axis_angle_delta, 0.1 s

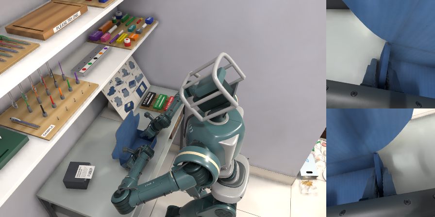R 451 -112 796, 67 2 -74, 0 -100 -2, 10. L 457 108 780, 65 3 -76, 0 -100 -4, 17. Base. Camera -53 819 1984, 27 -68 -68, -93 -36 -1

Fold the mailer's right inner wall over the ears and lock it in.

right position: 0.2 -0.2 -0.4; rotation: -0.61 0.44 -0.66 0.2; gripper: 0.0
left position: 0.2 0.1 -1.1; rotation: 0.22 -0.97 0.12 1.5
base: 0.0 0.0 0.0
